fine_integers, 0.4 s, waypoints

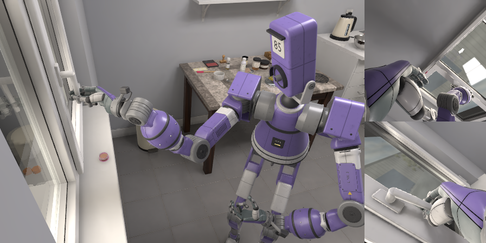R 558 -619 1332, 70 -72 0, -72 -70 0, 0, tips 16 57 118, 25 68 126, 5 66 126, -10 43 55. L 327 -61 889, 0 -51 86, -47 76 45, 59, tips 15 -10 125, 24 -84 125, 7 -84 125, -10 -40 66. Camera 1041 20 1783, -72 -36 -59, -47 88 2
55832,-61883,133211,17501,-7430,17554,0,1584,5682,11753,2530,6830,12568,505,6626,12586,-1034,4291,5541,32675,-6145,88869,5274,-1335,4786,5890,1503,-1006,12458,2358,-8379,12535,665,-8412,12544,-1018,-3987,6563

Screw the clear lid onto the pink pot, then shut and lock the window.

57977,-59772,132929,17600,-7304,17567,0,1904,7005,10919,2123,4443,11832,483,4397,11671,-1010,4271,5552,32660,-6155,88830,5278,-1333,4788,5898,1487,-1009,12461,2370,-8414,12519,643,-8462,12472,-1019,-4008,6525
